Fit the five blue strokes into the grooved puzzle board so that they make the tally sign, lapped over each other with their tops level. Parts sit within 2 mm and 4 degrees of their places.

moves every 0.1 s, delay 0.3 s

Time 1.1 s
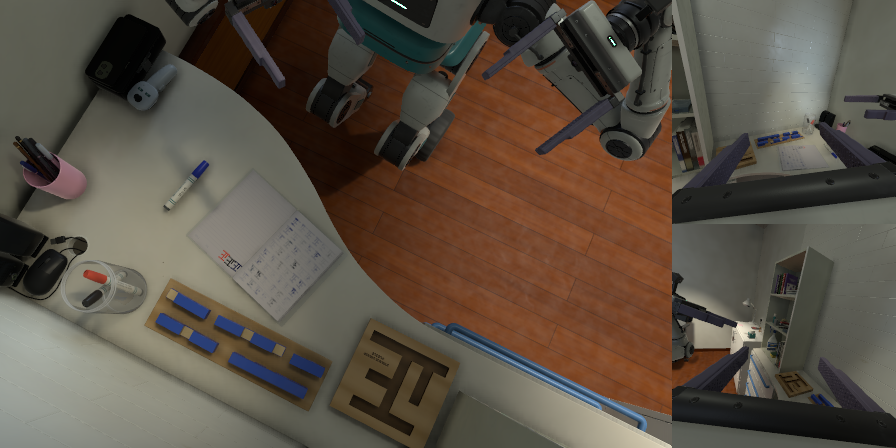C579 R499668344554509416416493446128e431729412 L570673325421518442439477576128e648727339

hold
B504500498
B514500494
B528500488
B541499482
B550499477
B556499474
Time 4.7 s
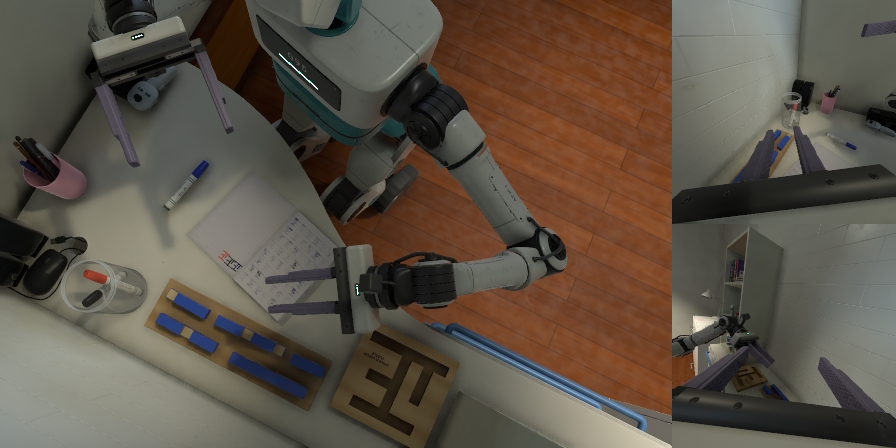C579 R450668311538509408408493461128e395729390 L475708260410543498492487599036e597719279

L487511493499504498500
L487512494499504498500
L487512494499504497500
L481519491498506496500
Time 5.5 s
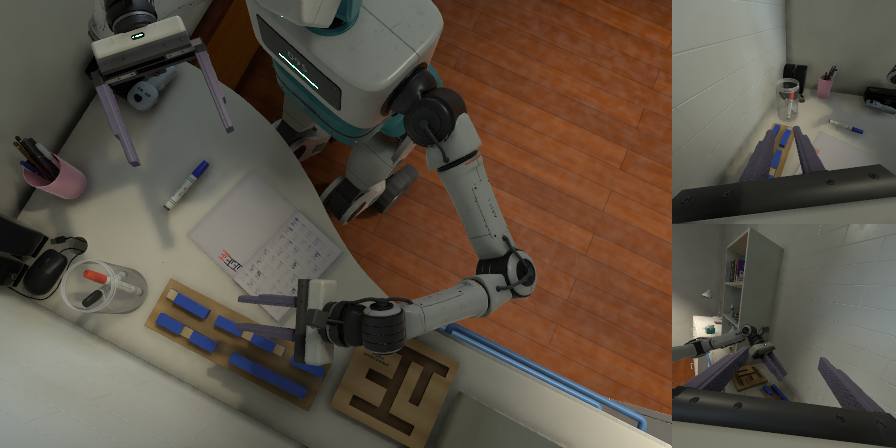C579 R450668311538509408408493461128e395729390 L460723252416552513510491599036e576727268

L466539488495512494500
L466539488494512494500
L466540488494512494500
L471537489495510495500
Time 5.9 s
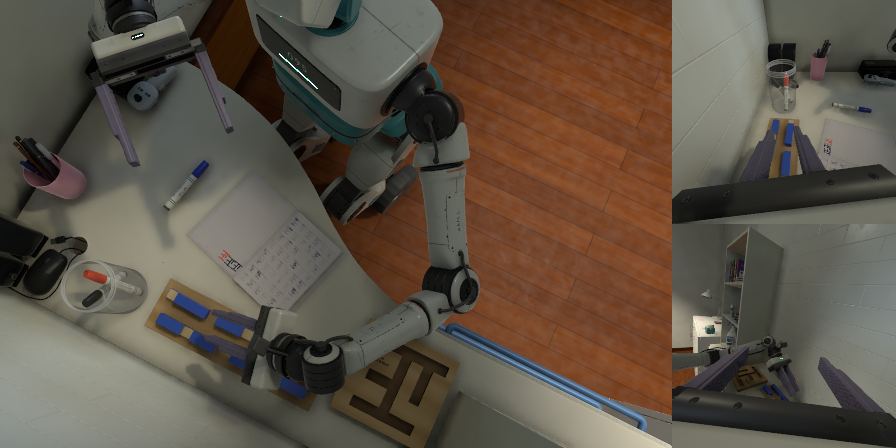C579 R450668311538509408408493461128e395729390 L444741247426562526529495595036e552731264

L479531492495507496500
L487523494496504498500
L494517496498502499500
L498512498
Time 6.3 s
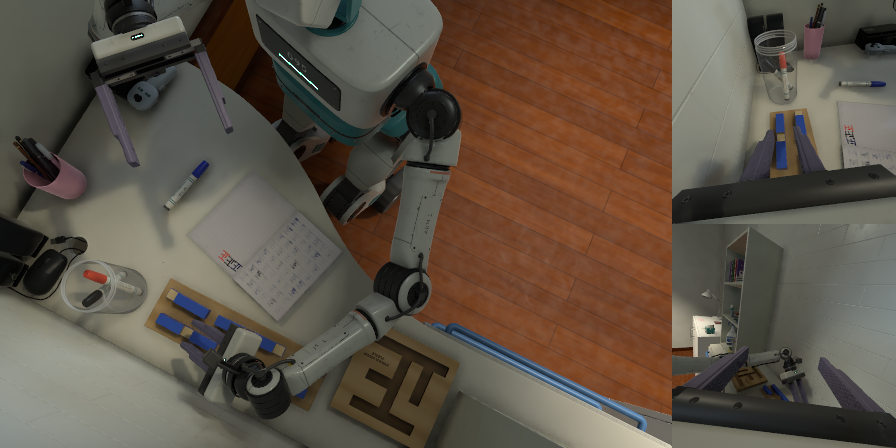C579 R450668311538509408408493461128e395729390 L431757243436569533545499589036e532728265

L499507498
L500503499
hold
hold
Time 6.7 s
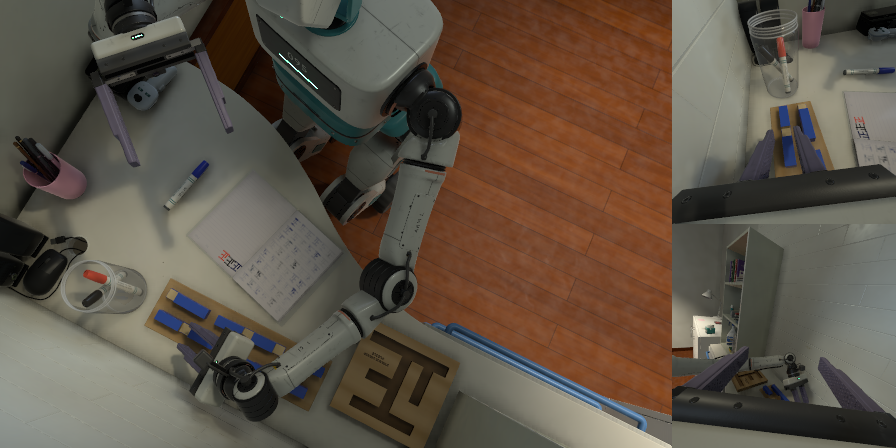C579 R450668311538509408408493461128e395729390 L429762242438571533547500588036e529729266

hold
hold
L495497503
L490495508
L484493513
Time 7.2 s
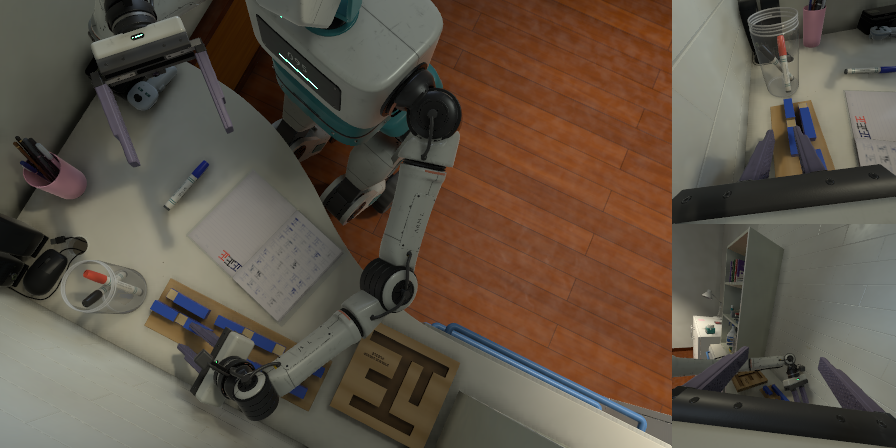C579 R450668311538509408408493461128e395729390 L429762242437571533547500588036e529729266

L479492516
L473492521
L469493524
L473500520
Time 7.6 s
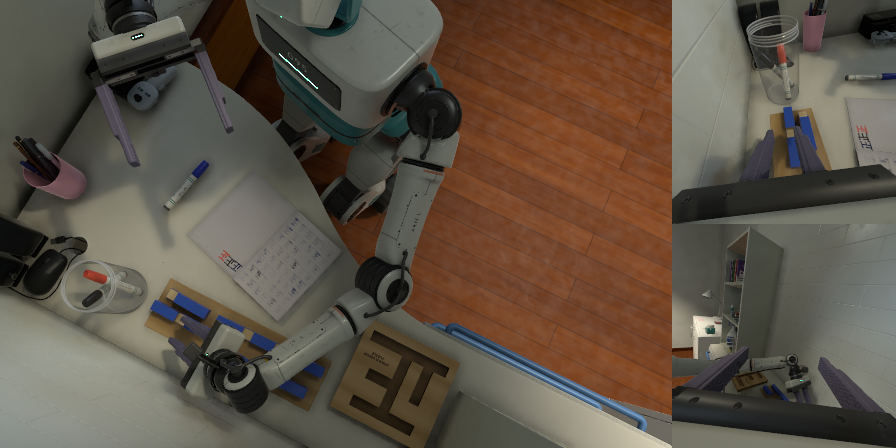C579 R450668311538509408408493461128e395729390 L423760247437571533547500588036e525728267

L481507514
L490510508
L496510503
L499507500
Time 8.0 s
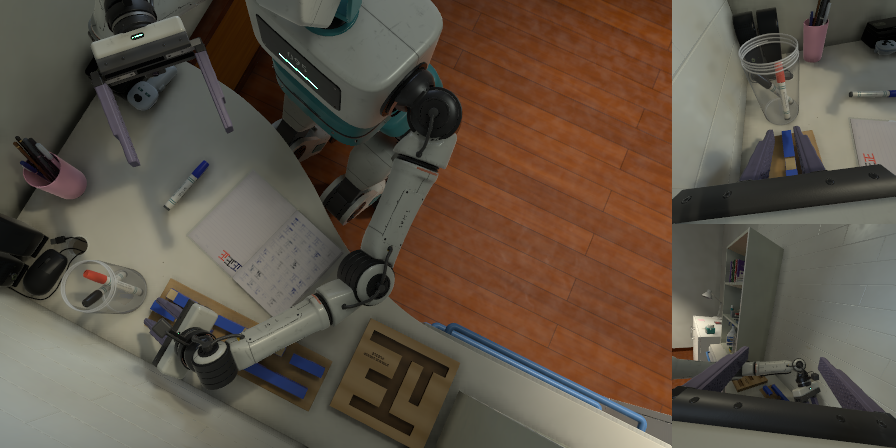C579 R450668311538509408408493461128e395729390 L411759256438571533547500588036e517727270

L500504500
hold
hold
hold
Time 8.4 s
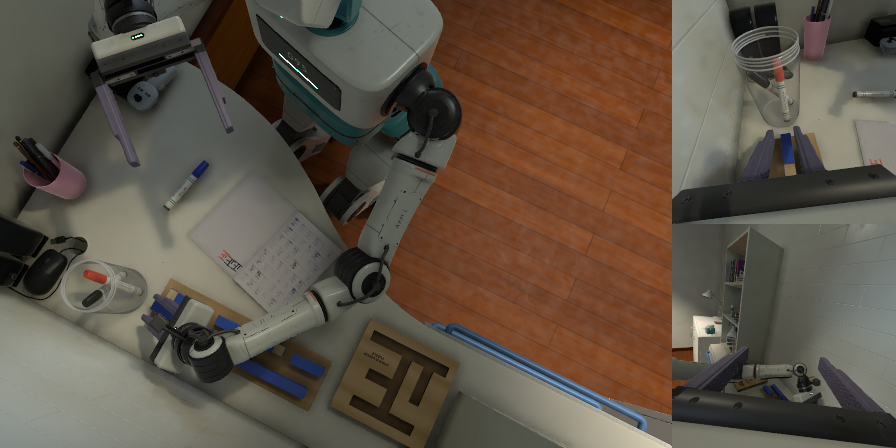C579 R450668311538509408408493461128e395729390 L410763257437571533547500588036e517729271

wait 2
L501506500
L501511500
L501513500
L500512500
L500510500
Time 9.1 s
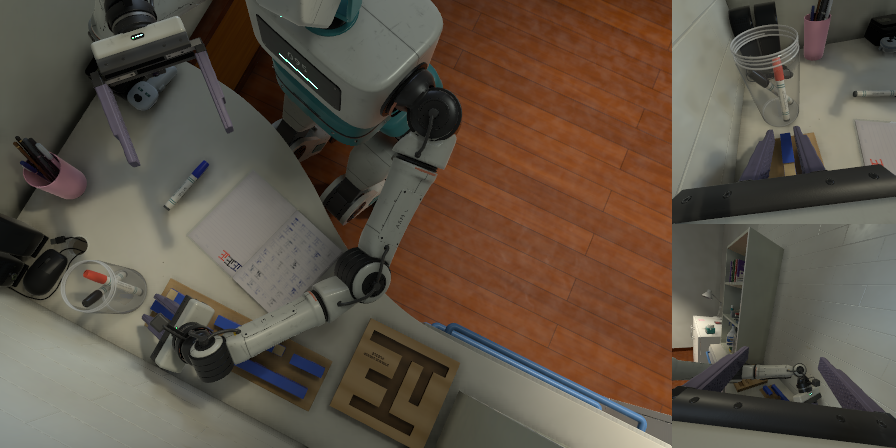C579 R450668311538509408408493461128e395729390 L410764257437571533547500588036e517730271

L500507500
hold
L500501500
L500500500500500500464
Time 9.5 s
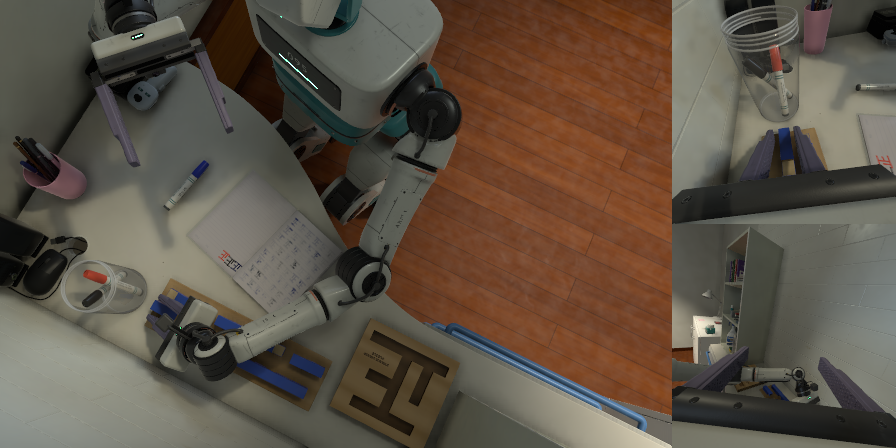C579 R450668311538509408408493461128e395729390 L411769257437571533547500588036e517732271

hold
hold
hold
L500499500
